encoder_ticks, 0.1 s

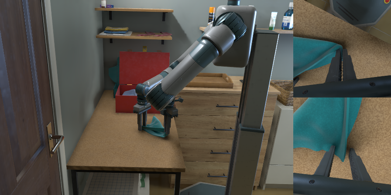R joints 39 11 -74 75 41 -81 -95, 521 -9 797, -1 0 -100, 39 92 -1, 37. L joints 44 26 -99 111 40 -81 -40, 348 70 829, 0 0 -100, -73 68 0, 4. Torso joints 945. Base. Camera 167 1453 1548, 21 -92 -34, -97 -23 2
2494,2170,1201,2907,2517,1126,968,37,2546,2344,918,3311,2499,1132,1593,4,945,0,0,2048

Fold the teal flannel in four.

2493,2171,1200,2901,2512,1138,963,36,2546,2344,919,3311,2500,1131,1593,0,945,0,0,2048
